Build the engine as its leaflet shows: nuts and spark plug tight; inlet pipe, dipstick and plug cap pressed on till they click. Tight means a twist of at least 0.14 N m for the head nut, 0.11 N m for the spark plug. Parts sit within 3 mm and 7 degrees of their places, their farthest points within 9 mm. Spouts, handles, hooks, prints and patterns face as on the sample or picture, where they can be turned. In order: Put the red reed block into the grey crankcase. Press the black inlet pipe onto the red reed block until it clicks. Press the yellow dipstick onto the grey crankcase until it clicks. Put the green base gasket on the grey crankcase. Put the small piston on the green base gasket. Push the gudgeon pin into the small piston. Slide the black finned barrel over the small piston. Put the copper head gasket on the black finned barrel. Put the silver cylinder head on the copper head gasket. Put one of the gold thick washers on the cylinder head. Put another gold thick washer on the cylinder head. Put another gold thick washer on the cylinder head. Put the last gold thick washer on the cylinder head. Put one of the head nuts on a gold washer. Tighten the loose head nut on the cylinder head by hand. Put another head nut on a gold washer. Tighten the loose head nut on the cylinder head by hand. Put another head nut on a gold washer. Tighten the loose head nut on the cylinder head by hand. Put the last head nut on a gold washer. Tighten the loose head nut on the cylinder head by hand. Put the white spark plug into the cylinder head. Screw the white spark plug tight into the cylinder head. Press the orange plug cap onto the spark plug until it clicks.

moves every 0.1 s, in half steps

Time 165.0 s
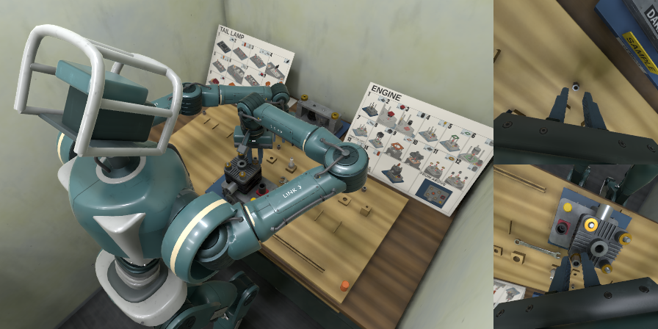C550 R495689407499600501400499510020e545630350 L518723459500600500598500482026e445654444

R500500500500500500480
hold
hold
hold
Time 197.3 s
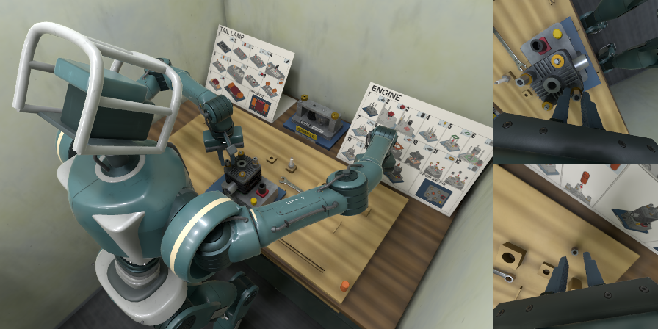C550 R588722407500600501600500507027e548647346 L475689405500600500403500475020e424642460

L500500500500374500500
L500500500502374499500
L500500500502374499500
L499500498499374498500
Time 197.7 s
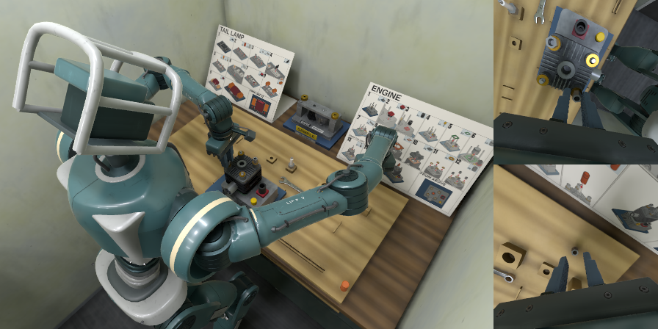C550 R588722407500600501600500507027e548647346 L475689405501600500459501409020e424641460

L499500498499374498500
L500500500500374500500e497488502
L500500500500374500500
L500500500500374500500
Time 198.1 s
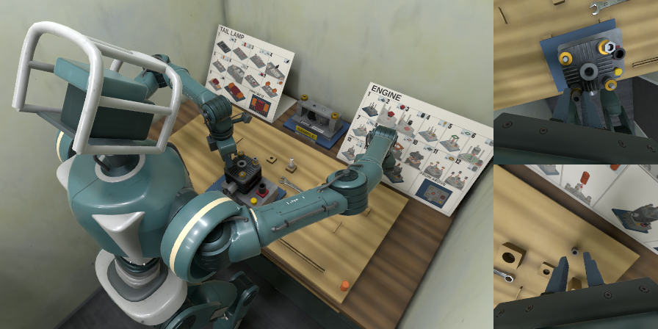C550 R588722407500600501600500507027e548646346 L475689405501600500546500411020e423639460

L500500500500376500500
L500498500500374500500
L500500500500382500500
L500500500500424500500
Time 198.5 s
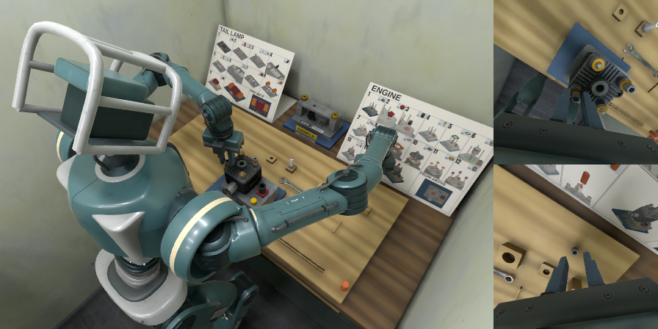C550 R588722407500600501600500507027e548647346 L475689405501600500597499475020e423637460

L500500500500470500500
hold
hold
L500500500500508500480
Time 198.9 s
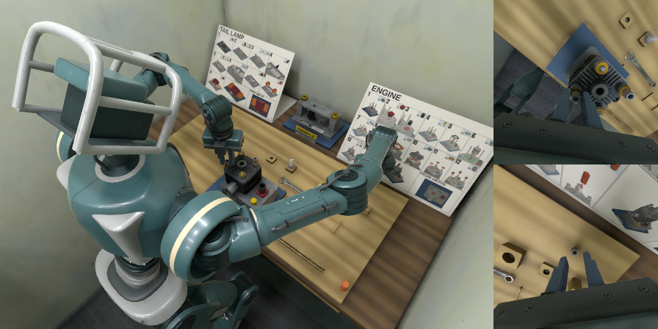C550 R588722407500600501600500507027e548647346 L475689405501600500598499480020e423637460

L500500500500522500500
L500500500500560500500
L500500500500598500500
L500502500500616500500
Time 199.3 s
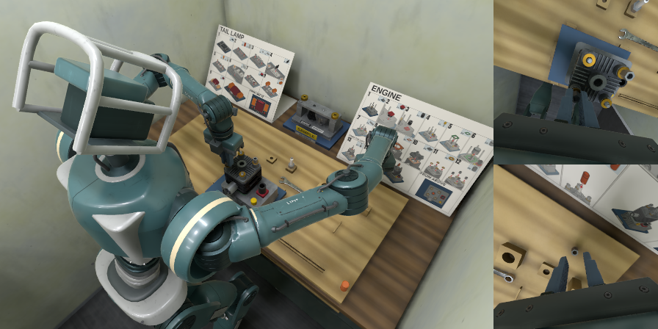C550 R588722407500600501600500507027e548647346 L475689405501600500576499435012e423638460

L498502501500620500500
L498502501501620502500
L498502501501622502500e502500499
L498502501501620502500
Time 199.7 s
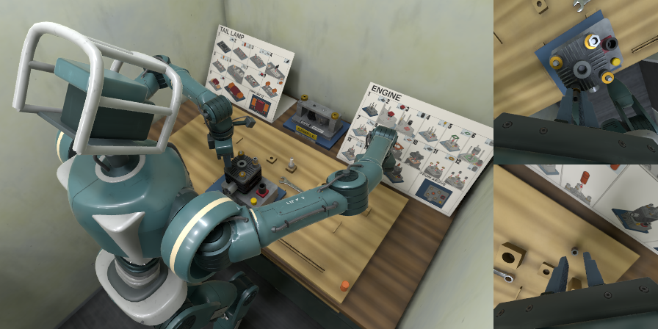C550 R588722407500600501600500507027e548647346 L475689404501600500501500400012e423639460

L497502502501622502500
L497502502501620502500
L498502504501620502500
L498502504501622502500
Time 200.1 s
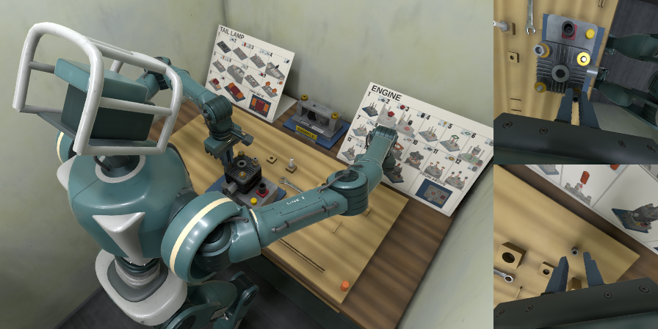C550 R588722407500600501600500507027e548647346 L475689404501600499425500434012e424641460

L498502504503620500500
L499502506502620499500
L499502506502620499500
L499502506502620499500
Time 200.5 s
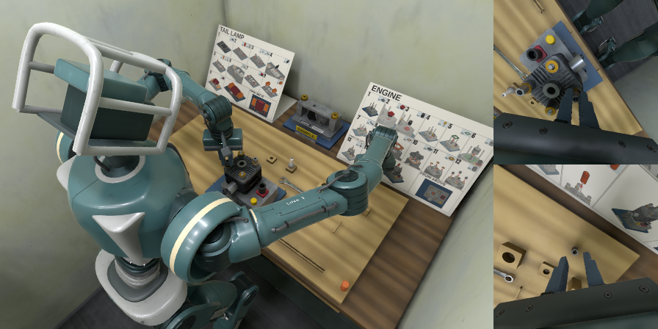C550 R588722407500600501600500507027e548647346 L475689404501600499401501513012e424642460

L499502506502622499500
L501502504502622499500
L501502504502620499500e499494498
L502502506502620499500
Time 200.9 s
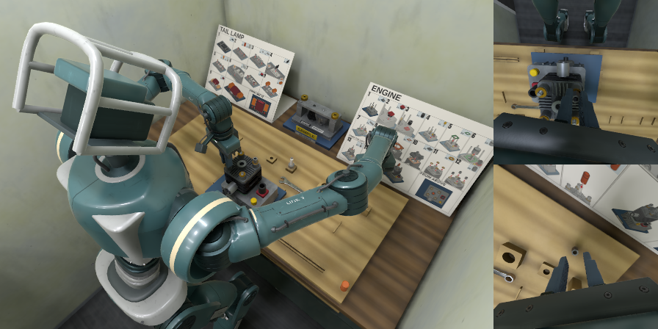C550 R588722407500600501600500507027e548647346 L474689404500600499446501584012e424643460

L501502504502618499500
L502502503502620499500
L502502503502622499500
L502502503502620499500
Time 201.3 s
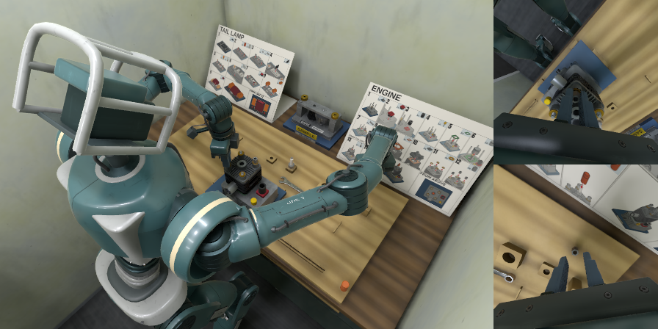C550 R588722407500600501600500507027e548647346 L474689404500600500528500596012e424644460

L502502503502614499500
L502502503502574499500
hold
L501502502499504498500
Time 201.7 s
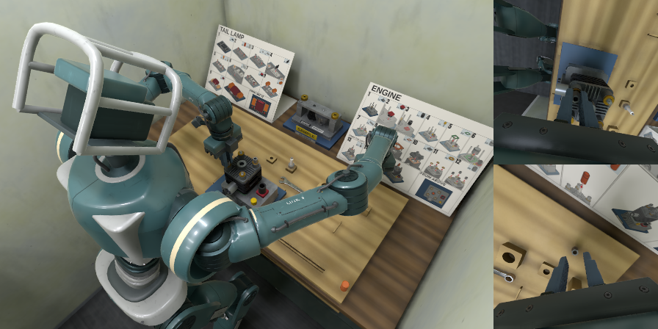C550 R588722407500600501600500507027e548647346 L474689405500600500566500575012e424644460

hold
hold
L501502502502466499510
L501502502502428499508
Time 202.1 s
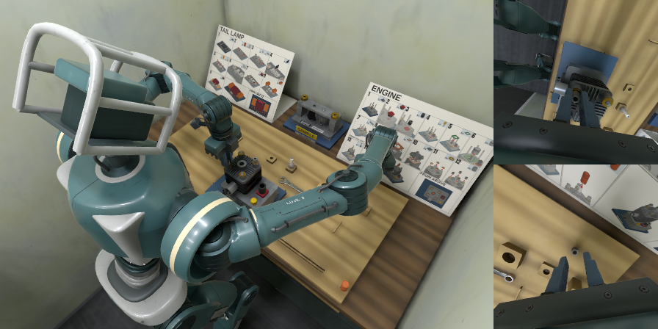C550 R588722407500600501600500507027e548647346 L474689405500600500554499584018e424644460

L503502500500398500500
L502500499499384498500
L500498500499376498500
L498498501500374500500
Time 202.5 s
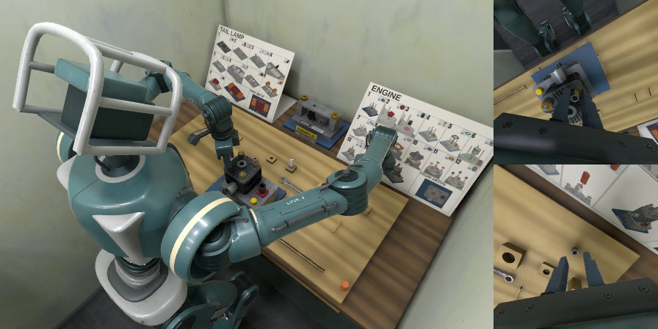C550 R588722407500600501600500507027e548647346 L475689405501600500475500597020e424644460

L500500500500374500500
L502500499500374500500
L500500500499374498500
L500500500499374498500
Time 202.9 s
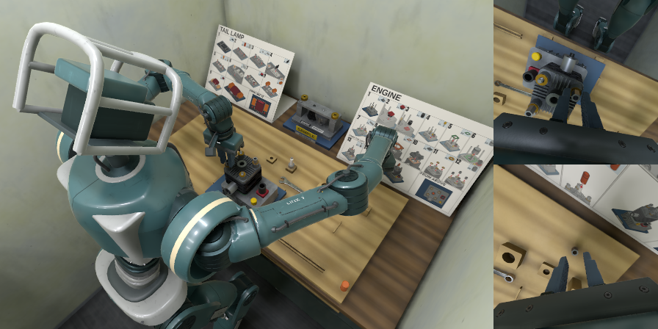C550 R588722407500600501600500507027e548647346 L475689405501600500409501541020e424643460

L500500500500374500500e497486502
L500500500500374500500
L500500500500374500500
L500500500500374500500
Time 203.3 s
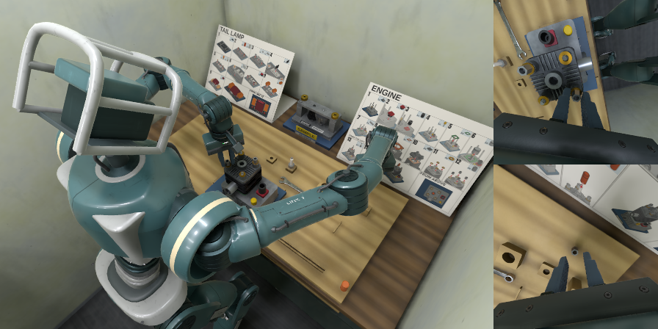C550 R588722407500600501600500507027e548647346 L475690405501600500411501455020e424641460

L500500500499374498500
L500500500499372498500
L500500500500374500500
L500500500498374501500
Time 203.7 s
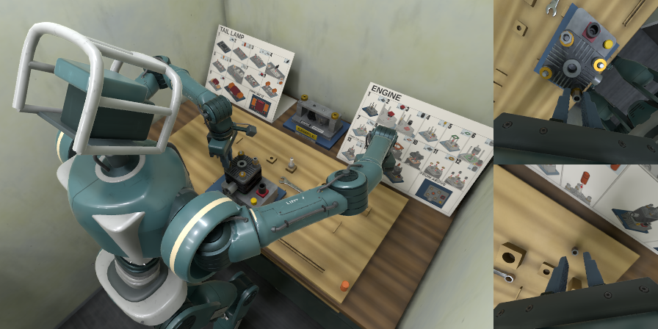C550 R588722407500600501600500507027e548647346 L475689405501600500480500402020e423640460

L500500500500374500500
L500500500500374500500
L500500500500374500500
L500500500500374500500
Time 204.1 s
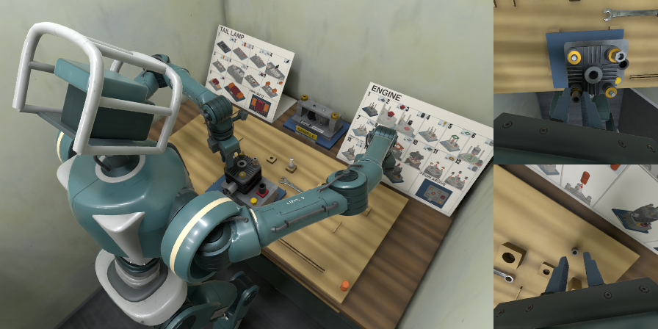C550 R588722407500600501600500507027e548647346 L475690405500600500564500423020e423639460

L500500500500374500500
L500500500500382500500
L500500500500424500500
L500500500500470500500
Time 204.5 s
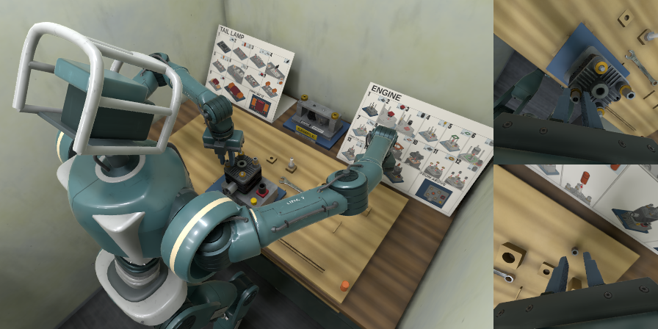C550 R588722407500600501600500507027e548647346 L475689405501600500598500480020e423637460

hold
hold
L500500500500500500480
hold
hold
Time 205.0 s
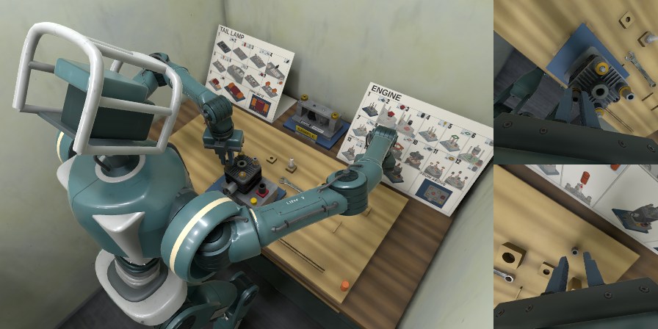C550 R588722407500600501600500507027e548647346 L475689405501600500598500481013e423637460

hold
hold
hold
L500500500500548500500
L500500500500596500500
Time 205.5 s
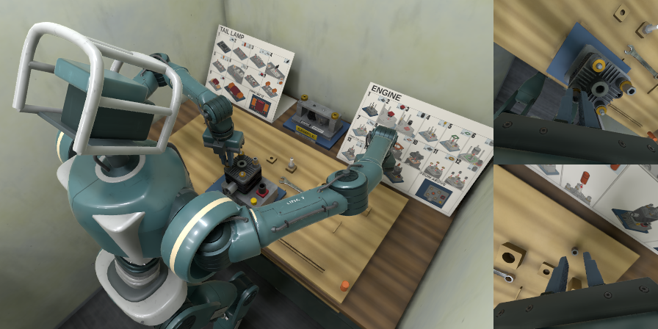C550 R588722407500600501600500507027e548647346 L475689405501600500592500460012e423638460

L500500500500620500500
L500500500500622500500
L498500501500622500500
L498500501500620500500
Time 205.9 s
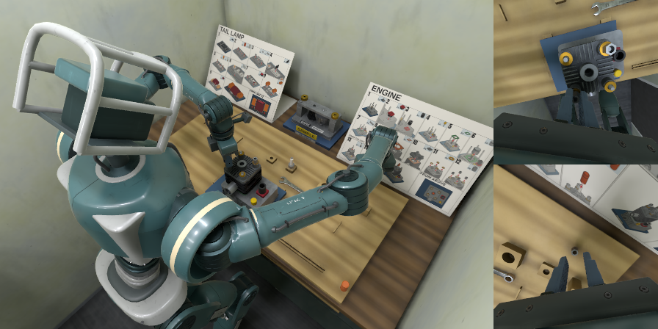C550 R588722407500600501600500507027e548647346 L475690404501600500529500404012e424640460

L498500501500620500500e497500502
L497500502500622500500
L497500502502620499500
L498500504502622499500
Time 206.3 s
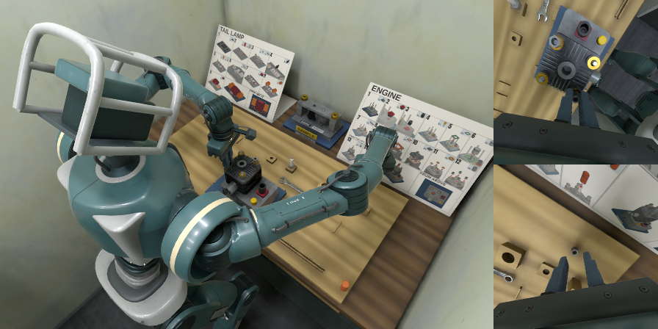C550 R588722407500600501600500507027e548647346 L475690404501600500446500416012e424640460

L498500504500620500500
L498500504501620502500
L499500506503622500500
L499500506502620499500
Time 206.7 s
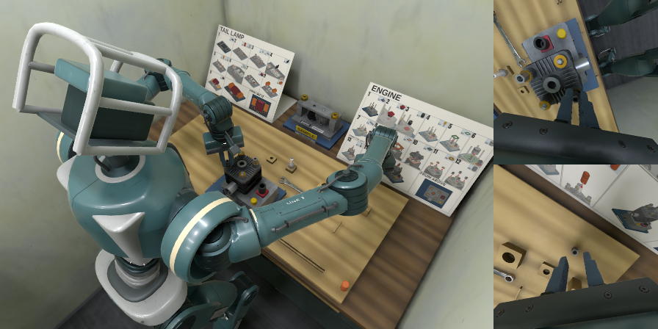C550 R588722407500600501600500507027e548647346 L475690404501600499401501486012e424642460

L499500506502620499500
L499502506502620499500
L500502507502620499500
L502502506502620499500e500498503
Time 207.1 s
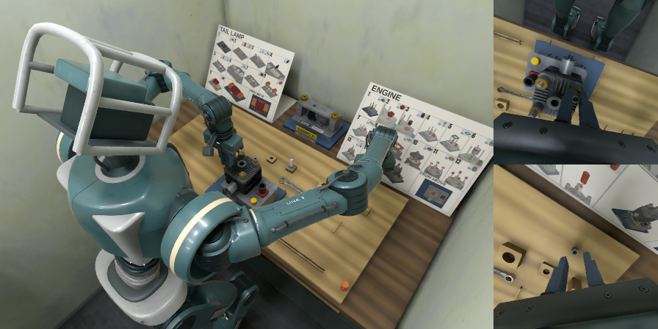C550 R588722407500600501600500507027e548647346 L474690404500600499425501566012e424644460

L502502506502620499500
L502502506502614499500
L504502505502574499500
hold
